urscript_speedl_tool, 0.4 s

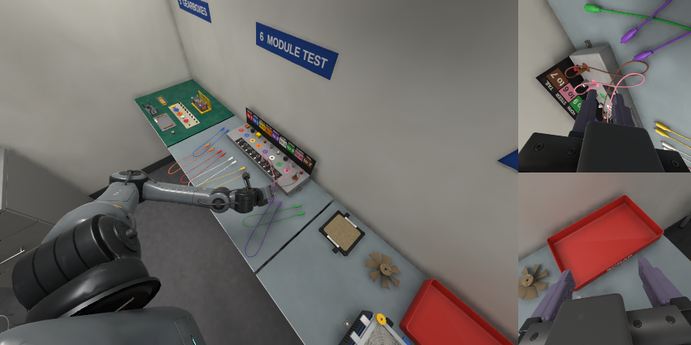R 500 573 -218, 71 67 20, 27 0 -96, 94. L 53 677 384, 51 64 58, -81 58 7, 25. Base. Head 50 55. Camera 798, 0 82 58, 100 0 0

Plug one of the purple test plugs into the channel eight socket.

speedl(in_tool([0.000, 0.000, 0.000, 0.00, 0.00, 0.00]), a=5) # right
rq_move(0) # right
speedl(in_tool([0.086, 0.050, -0.043, 0.02, -0.27, 1.19]), a=5) # left
rq_move(188) # left
set_base([0.000, 0.000, 0.000])
set_head([0.00, 0.00])
